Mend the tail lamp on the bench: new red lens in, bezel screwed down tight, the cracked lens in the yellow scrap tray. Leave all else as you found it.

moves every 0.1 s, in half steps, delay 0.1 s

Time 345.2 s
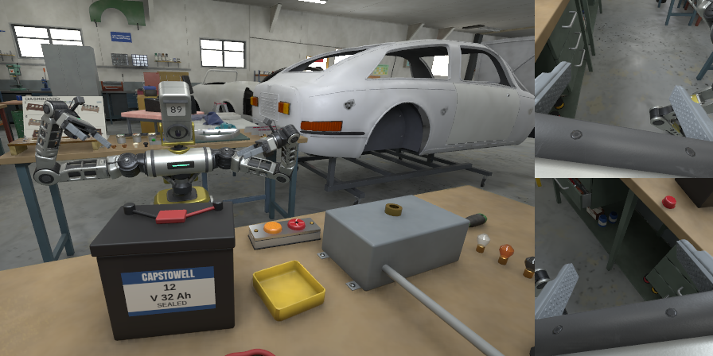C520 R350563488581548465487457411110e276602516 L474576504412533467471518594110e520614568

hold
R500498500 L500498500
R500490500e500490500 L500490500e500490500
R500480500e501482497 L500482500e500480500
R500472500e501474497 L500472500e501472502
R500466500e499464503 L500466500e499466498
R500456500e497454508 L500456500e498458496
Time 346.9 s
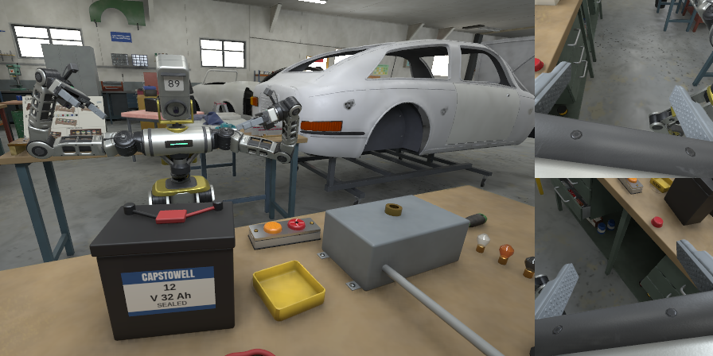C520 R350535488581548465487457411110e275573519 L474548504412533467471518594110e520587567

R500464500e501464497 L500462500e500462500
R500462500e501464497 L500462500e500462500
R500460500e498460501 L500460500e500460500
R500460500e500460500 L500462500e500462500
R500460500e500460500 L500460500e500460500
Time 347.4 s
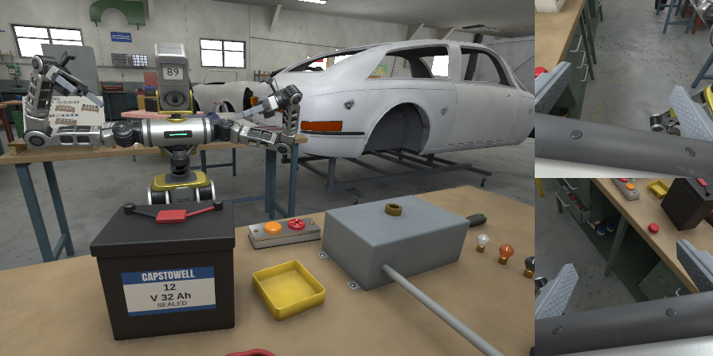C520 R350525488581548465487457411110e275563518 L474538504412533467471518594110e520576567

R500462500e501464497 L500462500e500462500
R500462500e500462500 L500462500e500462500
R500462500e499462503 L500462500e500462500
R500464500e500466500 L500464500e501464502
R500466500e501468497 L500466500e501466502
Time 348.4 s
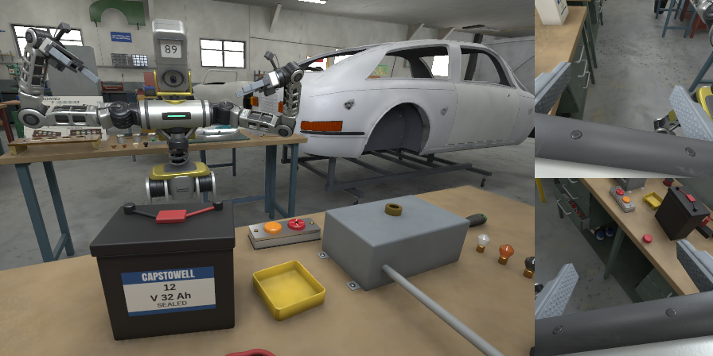C520 R350504488581548465487457411110e275543518 L474518504412533467471518594110e520556567

R500474500e505478491 L500474500e500472504
R500484500e505488487 L500484500e501480506
hold
hold
L500498500
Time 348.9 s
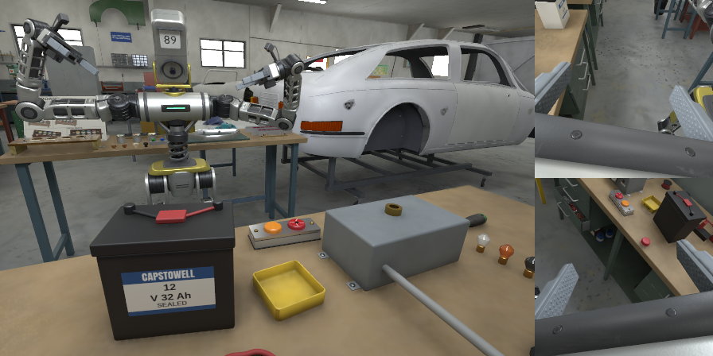C520 R350499488581548465487457411110e276538516 L474512504412533467471518594110e520549568

hold
R500498500
R502500499502500499497 L500500500502500499500
R509506490508498492500 L504500498507494497500
R522516479515494485494 L508502494516488491494
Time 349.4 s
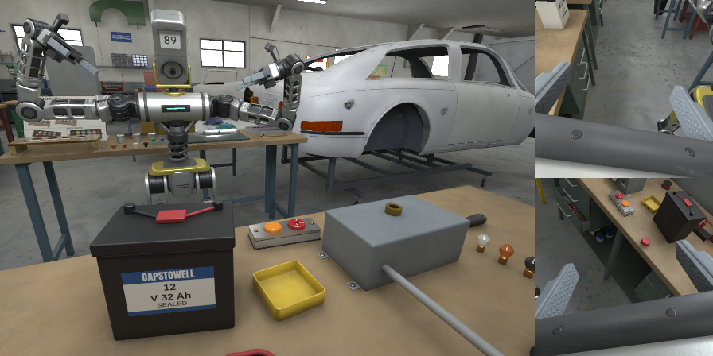C520 R350499488581548465487458410107e276538516 L474512504412534467471518594110e520549568

R542528466526488475500e519550470 L517508488526476484500
R562538457536486469492e524558470 L523510488537466479494
R580546458543484468500e526552471 L529512487541456475500
R590548462543486474492e524534474 L534514483541448475494
R588550465539494485500e517514479 L534514483535442476500
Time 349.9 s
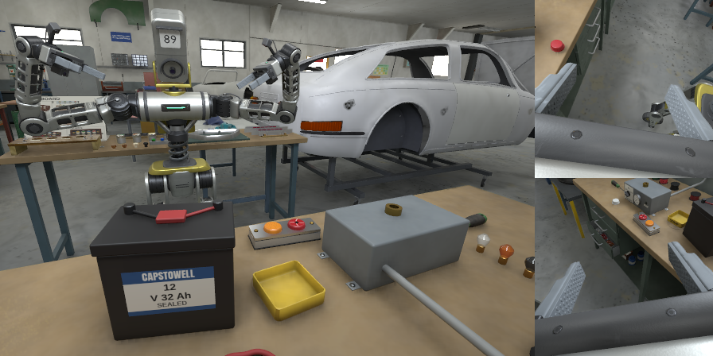C520 R363507479593534486490486401093e281550508 L479514501429557458449499586099e521540568

R580552469531504495492 L535514485529440476495
R564560463524518505500 L537516486523438479500
R549568452518532516492 L537518484518436481494
R525580438511546526500 L535520485512434482500
R501584429505556531494 L535520485505434482495
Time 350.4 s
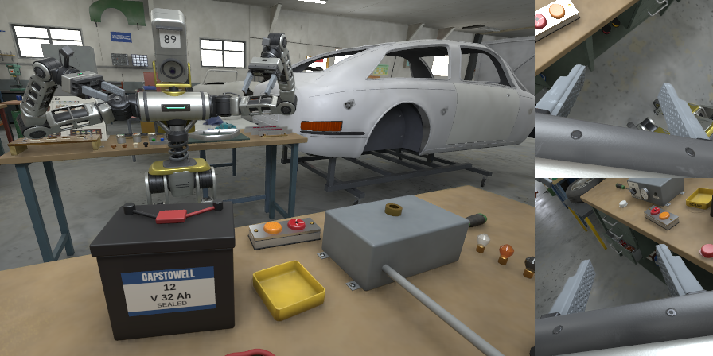C520 R383524468593535487480514403069e284551504 L489519496471580447410496543082e521531567

R479580428499562531500 L537522486497436484500
R464570433494560531497 L537524486489438485495e502494514
R464550448495546524500 L536528486483438486500
R472528467496530515500 L536528486477440488494
R485512485497516508500 L535530485472444491500
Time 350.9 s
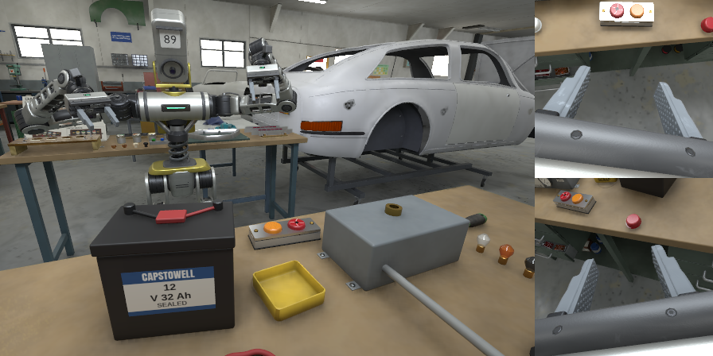C520 R379543451563556447434503425060e285548503 L498525492518578440402510484072e521529569

R496504495 L535530485467448490496
L531528486464454492500
L526524489464462494500
L518518492472474497500
L513512494481484497500
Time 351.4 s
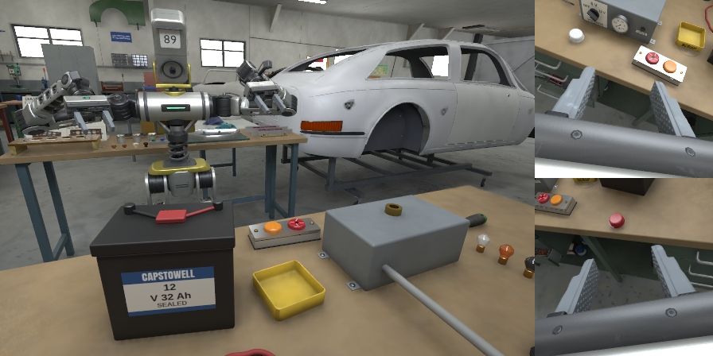C520 R377545449557557442429500430060e285548502 L507533489552556436421505439062e522535571

hold
hold
L500500500500500500500
hold
L503500501
L513494499497498499500
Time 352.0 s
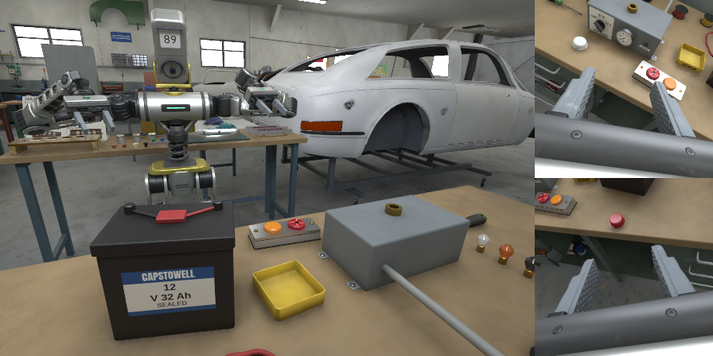C520 R377545449557557442429500430060e285548502 L509535488558550435425500434062e522537572

L525486493496494495500
L547476488491488489500
L565466484486484484500
L574462485486482484500
L570462484486482484500
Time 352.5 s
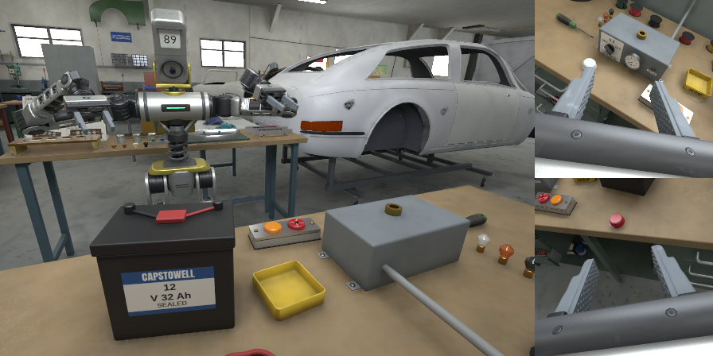C520 R377545449557557442429500430060e285548502 L520529485568540438432501426062e522537572

L552472488488486488500
L534482492492492492500
L516492497496496495500
hold
L500500500
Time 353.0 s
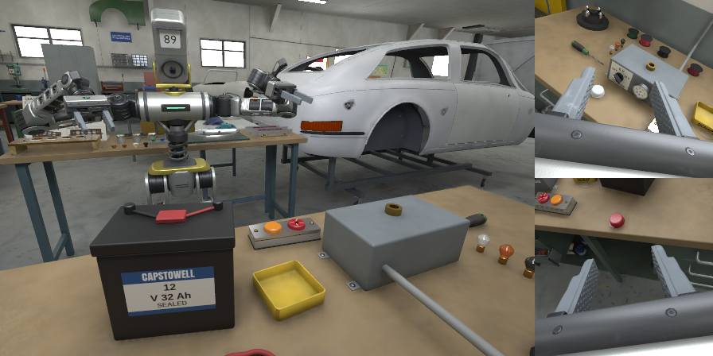C520 R377545449557557442429500430060e285548502 L531523483576529442439500421062e522537571

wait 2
B502500504
B507500511
B512500518
B516500526
L502500499 B521501533
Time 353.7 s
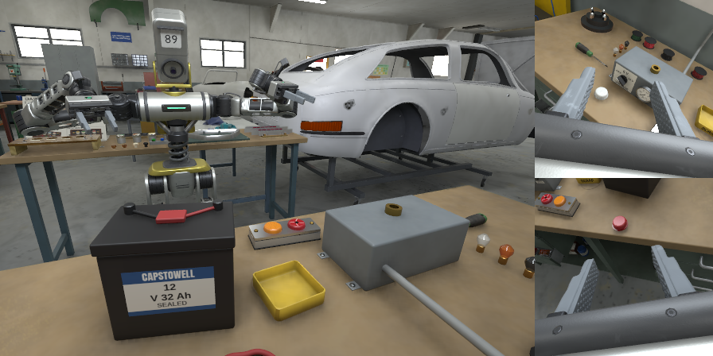C520 R381545446559557443431500428060e288548496 L534523484578529444442500419062e523537573

L501500502 B525501540
R504500498 B529501546
L502502499 B533502553
B537502559
L503502501 B540502564
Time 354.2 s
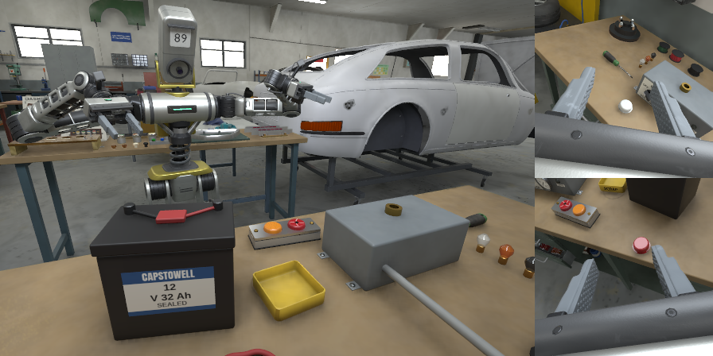C520 R408545433568557454443500418060e309548468 L553523495586529457455500411062e528537581

B542503568
R501500502 B545503572
B547503576
L503500501 B549503579
B550504581
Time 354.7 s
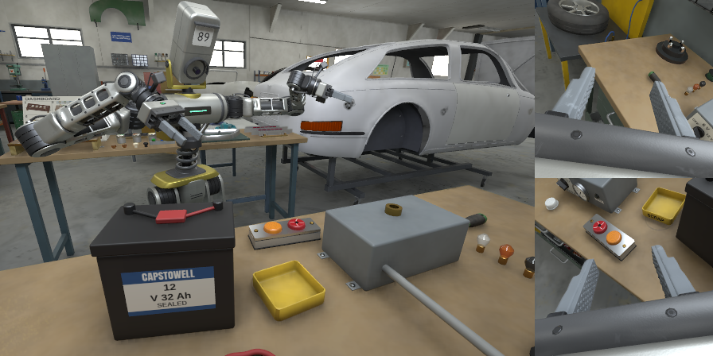C520 R457545422577557473467500406060e352548428 L580523520594529481480500402062e533537596

B551504582
R503500501 B552504582
L501500502500498500500 B552504583
R500500500 L500500500 B551504582
B550504581
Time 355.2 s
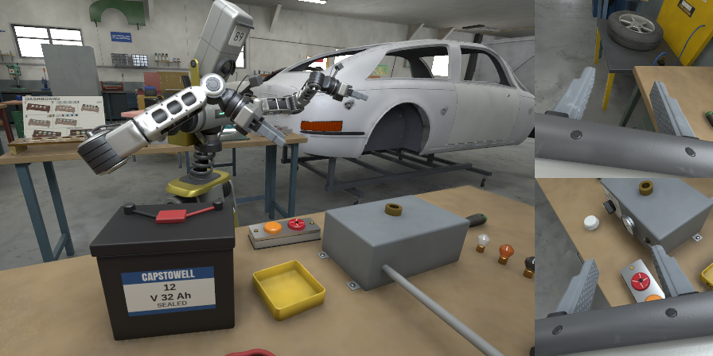C520 R515545425582557498498500400060e413548399 L602523556595529512512500401062e534537614

B549504579
B548503576
B545503572
B543503569
B540502564
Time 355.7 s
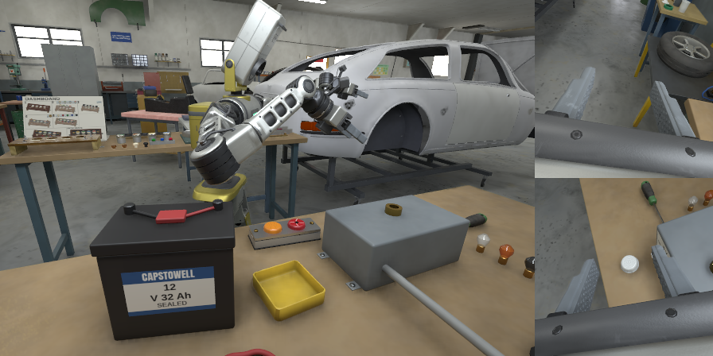C520 R567545444579558522527500404060e477548389 L612523595587529539541500409062e530537630

B536502559
B533502553
R497498499 B529501547
L500500500 B525501540
B521501533
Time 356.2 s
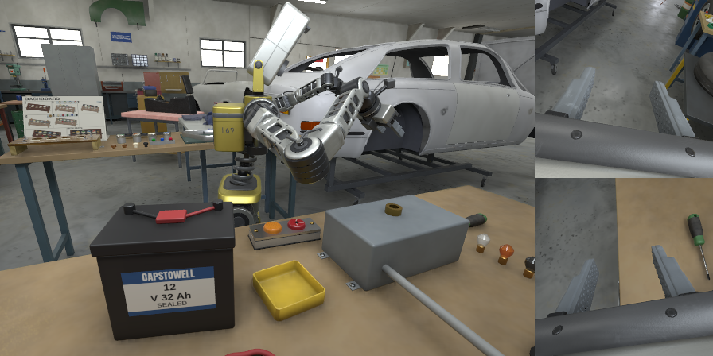C520 R600545468572558539547500412060e524548395 L611523625577529557560500420062e523537641

R497500499 L499500498 B517500526
B512500519
L501498497500502500500 B507500512
R498498496 L501498497
hold
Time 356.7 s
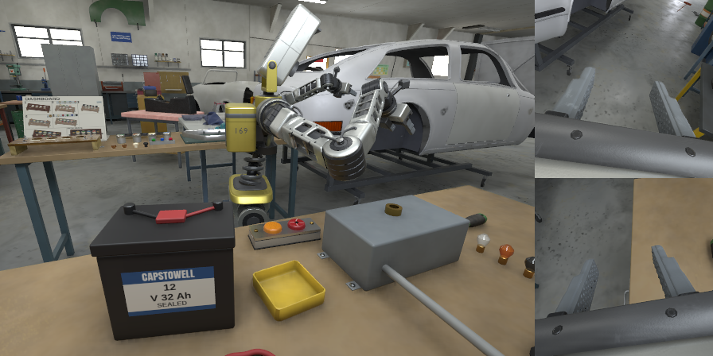C520 R613545480568558545555500417060e543548400 L610523637572529563566500425062e520537645

hold
hold
hold
R508508492499502503500 L499510487499508503500
R518518481498502505500 L498522470499518507500
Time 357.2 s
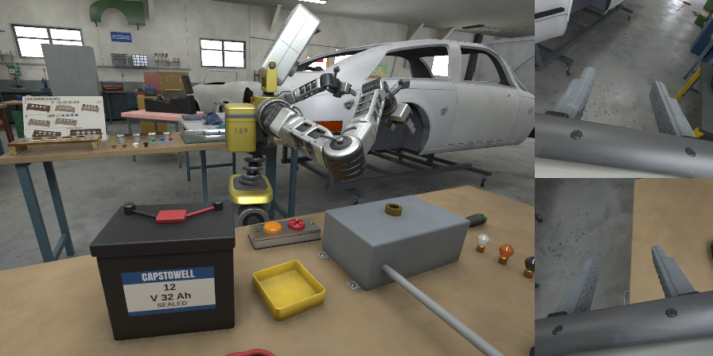C520 R612545479568557545555500417060e543548400 L609523637572529563566500425062e520537645

R536532467495504509500 L495542450499530512500
R548544455494506511500 L494558428498540516500
R555554447492508512500 L491566416497548519500
R558556444492508512500 L491570412496552519500
R560556443491508515500 L489572411494552520500
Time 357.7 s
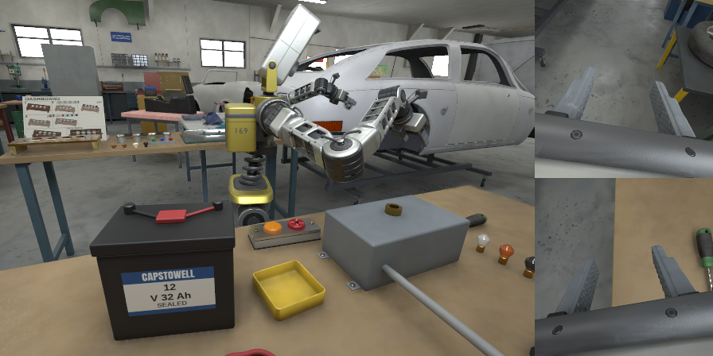C520 R623555469565565539551501414060e543549400 L608535622583539539540505409062e514539648

R560556443491510515500 L488572409496552521500
R560556443493510514500 L486572410496552521500
R558556444493508514500 L484570411496552519500
R558556444491508515500 L484566415496550519500
R558554444490508513500 L485562421497546517500e506504499
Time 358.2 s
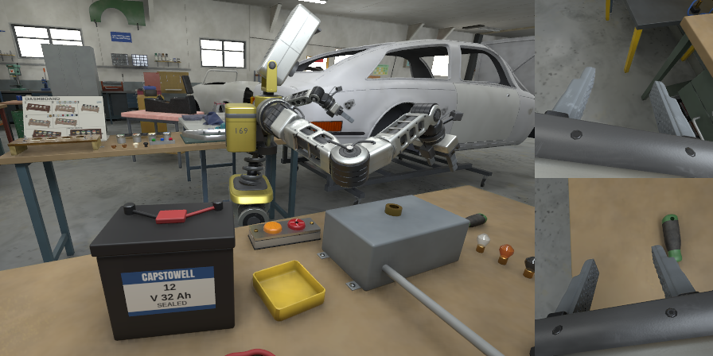C520 R639570454558576530545502410060e548554404 L604555597583556495491505400062e509542649

R557552446492508512500 L487548440497536512500
R552546450492508512500 L490528463498522510500
R538534463493506510500 L496514482498510505500
R523522477495504504500
R510510487498504501500
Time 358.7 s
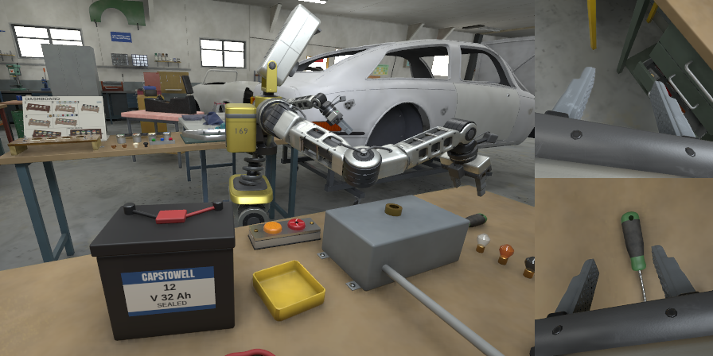C520 R653583440549584521539501408060e558557412 L601566583572564472464500407062e511543648

R503502497500502500500
hold
hold
R503512501
R504528500
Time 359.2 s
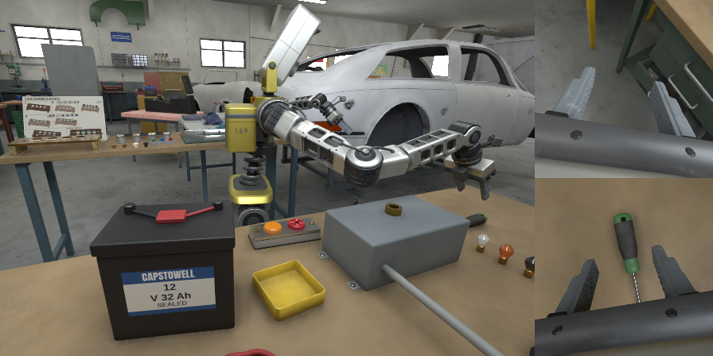C520 R654585439549585520537500407060e559557413 L601566583572564472464500407062e511543648

R508550503
R509568505500498500500
R508578503
R505576502
R503564501
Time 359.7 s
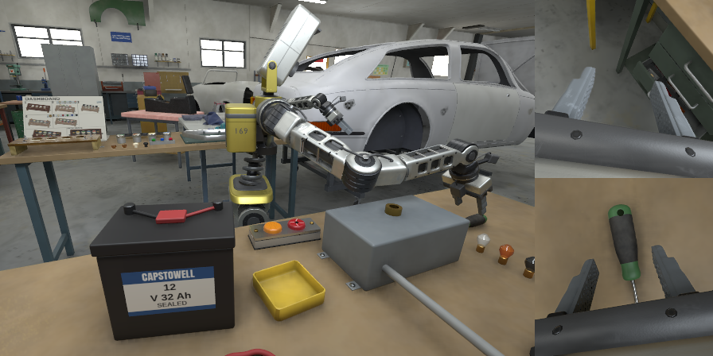C520 R656599439549585520538500408060e559562415 L601566583572564472464500407062e511543648

R502550499
R500536500
R500524500
R500512500
R500506500
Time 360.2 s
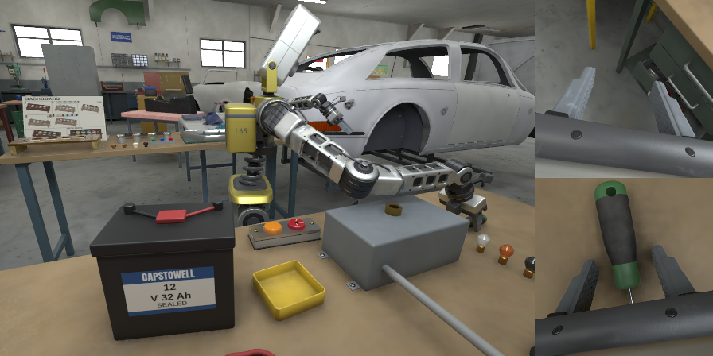C520 R656612439549585520538500408060e558566416 L601566583572564472464500407062e511543648

R499506498
hold
hold
R499502498500500500460
R499500498500500500460
R500500500499500503460 L500500500
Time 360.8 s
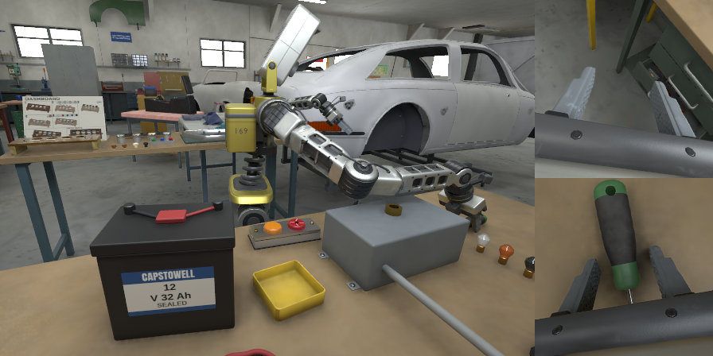C520 R656612439550584520538500408040e558566416 L601566583572564472464500407062e511543648

R500500500499500503470
R500500500500500500500
hold
hold
hold
R500488500 L500498496500506500500
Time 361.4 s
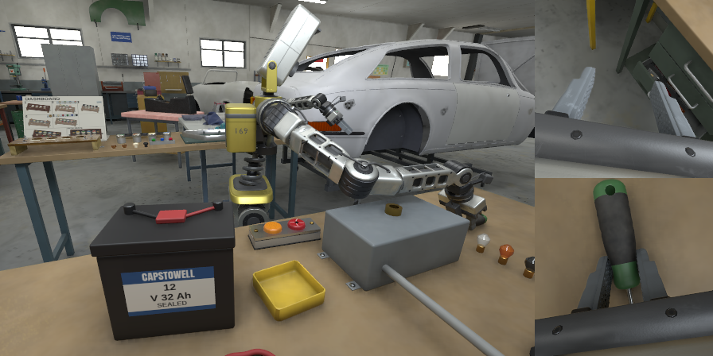C520 R656612439549585520538500408028e558566416 L601566583572564472464500407062e511543648

R499470503 L500496491500510500500
R497448508502496499500 L500490485500516500500
R490432517501492497500 L499486478499522498500
R478432540504484494500 L498484477499524498500
R468440565507476490500 L498484475499526498500
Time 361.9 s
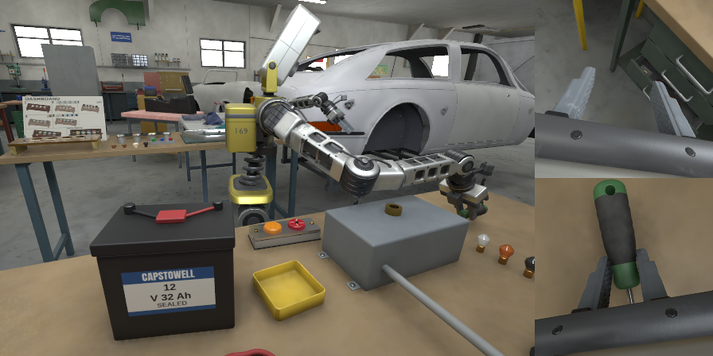C520 R655602441549584522541500409028e558563414 L601564580568564464453500412062e512543648

R460446581508470488500 L498484475497526499500
R454450588508466488500 L498486475498526501500
R451454592510464489500 L498486477500526500500
R450458594512462488500 L498484475499526498500
R447462598513462490500 L498484475499526498500
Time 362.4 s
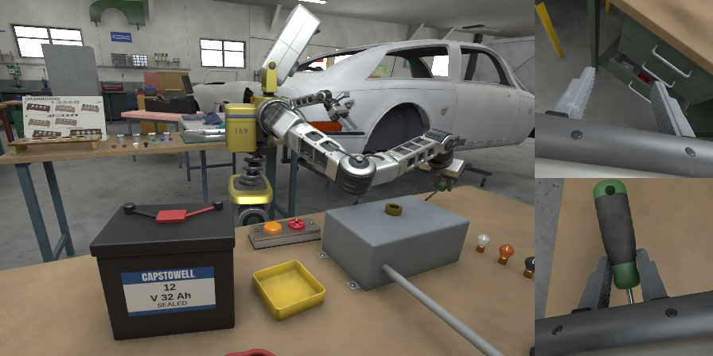C520 R644587463549577541565500424028e554562410 L600560573557563448433499426062e515543647

R445462599513462490500 L497486477500526500500
R445464599515462489500 L497486477498526501500
R445466599516462491500 L497484477497526499500
R445466599515462493500 L498484477499526498500
R444464600515462495500 L498486475499526498500
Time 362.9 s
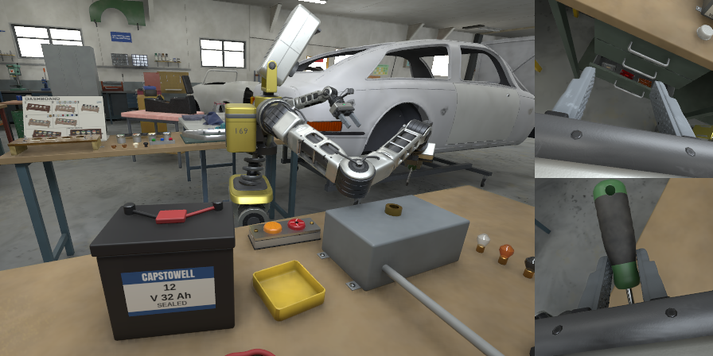C520 R630577490537566566587500451028e555564412 L599556567543562434417499444062e521544645

R443466598517462495500 L497484477499526498500
R442468596517462495500 L495484478500526500500
R440472597518462496500 L497484477498526501500
R438478597517462499500 L497486477497524499500
R440482597517462499500 L497486479499524498500
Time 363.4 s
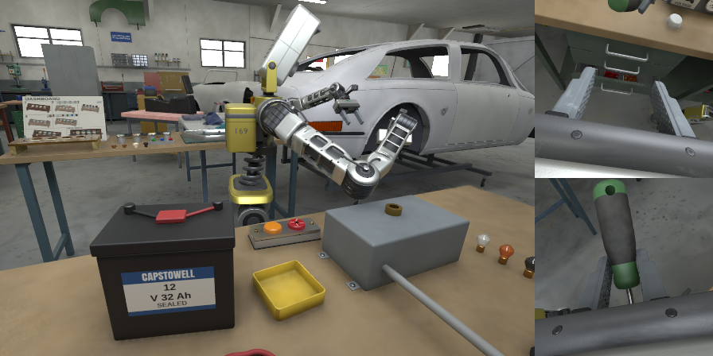C520 R614568517512552584599500485028e562569423 L599551561526561425406499467062e530545640

R443484589517464499500 L496486480500524500500
R458488567513472501500 L498490486500518500500
R473492543507482501500 L498494490499512498500
R487496521504492500500
R496500506502498499500
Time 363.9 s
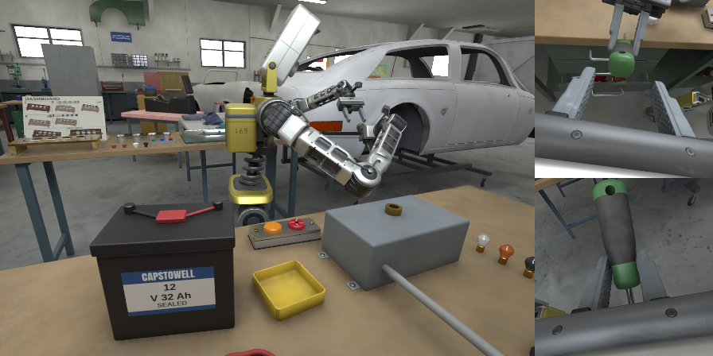C520 R601564537487541590599500514028e569574437 L598548556512560421401500485062e537545636

hold
R499500498
hold
Re501486488
Re505470478
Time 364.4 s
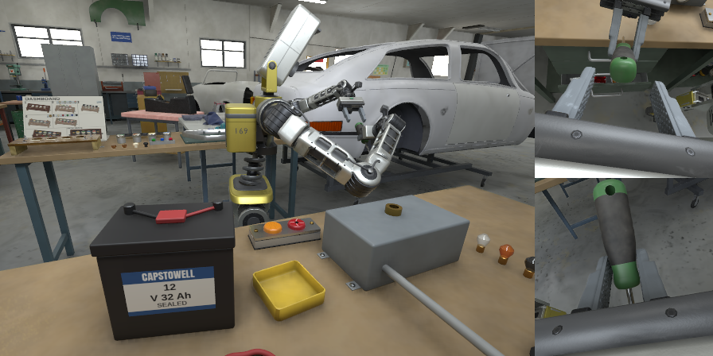C520 R600564538486541590599500515028e569574438 L598548556512560421401500485062e537545636

Re508462474
Re509460476
hold
Re501486493
hold
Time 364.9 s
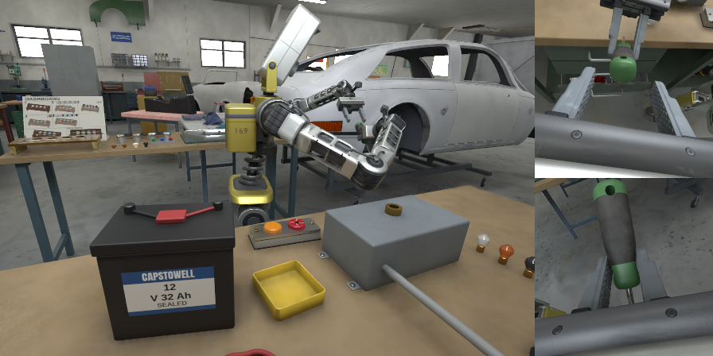C520 R601564538486541590599500515028e570566432 L598548556512560421401500485062e537545636

hold
hold
hold
B500500498
B500500494
B500500487
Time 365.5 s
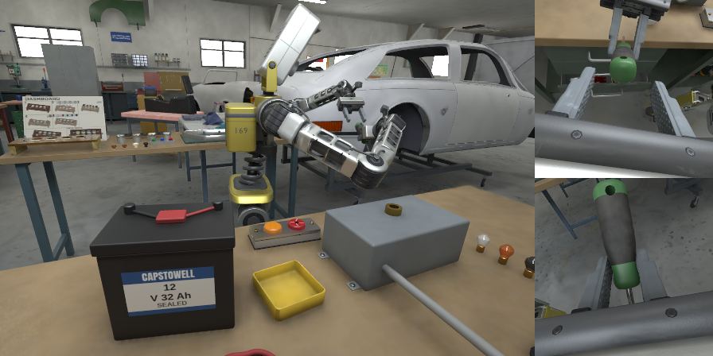C520 R601564538487541590599500514028e570565431 L598548556512560421401500486062e537545636

B500500479
L501500497 B500500472
B500500465
B500500459
R501500497 B500500453
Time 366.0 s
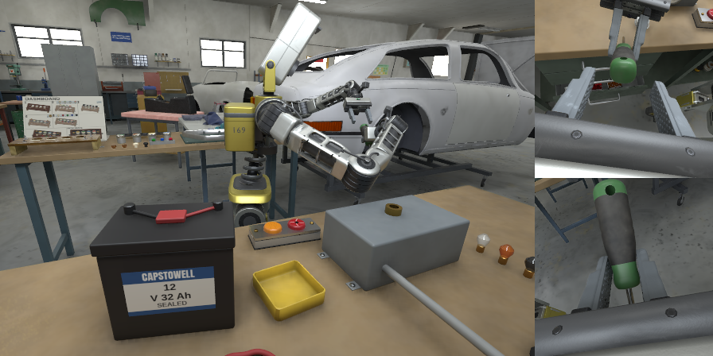C520 R602564526496541591600500504028e562565425 L601548544504560420400500496062e547545631

B500500447
B500500442
L499500498 B500500437
B500500432
B500500428
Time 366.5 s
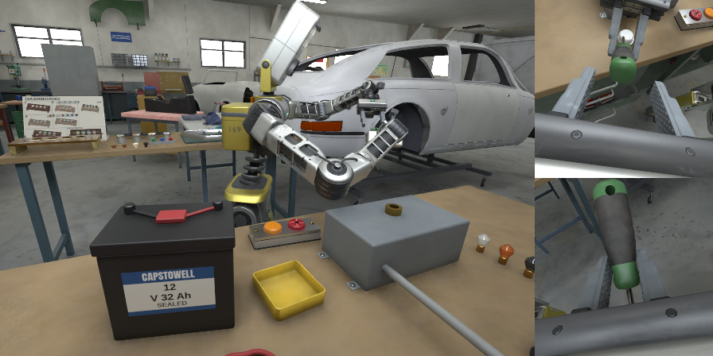C520 R601564501516541590598500483028e541565412 L604548519486560421402500518062e569545617

B500500425
B500500422
B500500420
B500500418
B500500417
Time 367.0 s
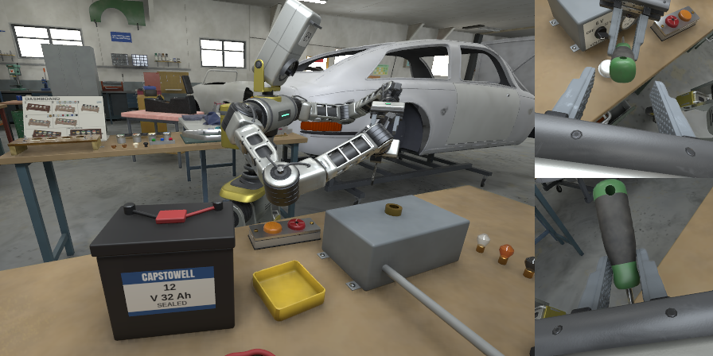C520 R591564470541541581589500455028e508565401 L599548486464560429411500545062e594545590

B500500416
B500500417
B500500418
B500500419
B500500420
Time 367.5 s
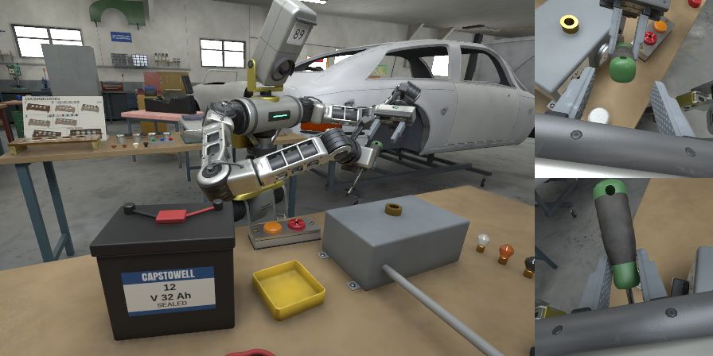C520 R571564440565541564570500429028e470565402 L583548453443560444430500571062e611545554

B500500423
B500500427
B500500431
B500500435
B500500439
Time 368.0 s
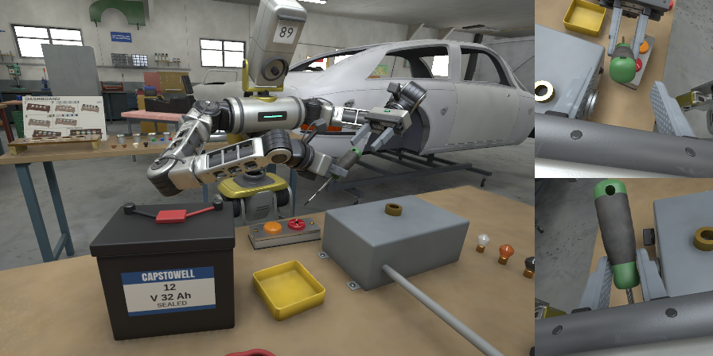C520 R545564421580541544548500412028e438565412 L561548430430560462452500588062e616545518

B500500444
B500500450
B500500456
B500500463
B500500469
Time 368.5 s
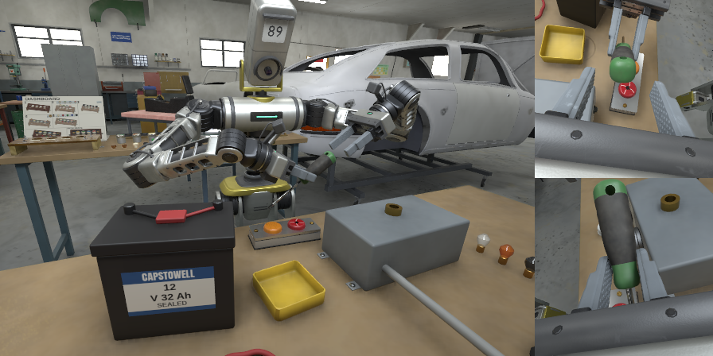C520 R525564412587541527530500405028e417565425 L542548418424560476470500595062e613545492

R503500501 L503500501 B500500476
B500500483
R503500501 L503500501 B500500490
hold
hold
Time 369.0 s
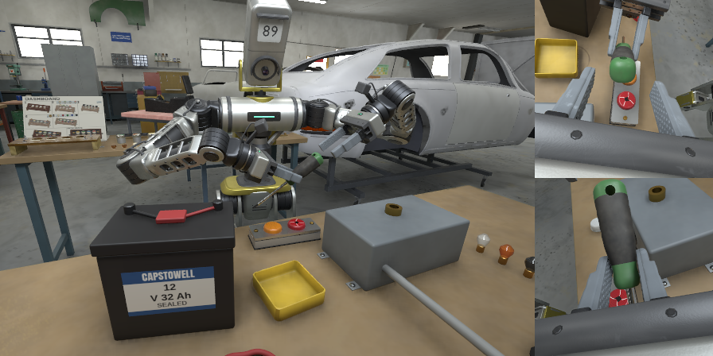C520 R518564410589541521523500403028e410565431 L536548414422560481477500597062e610545482

L489508496
L475518494
L458532490
L448540486
L450538487
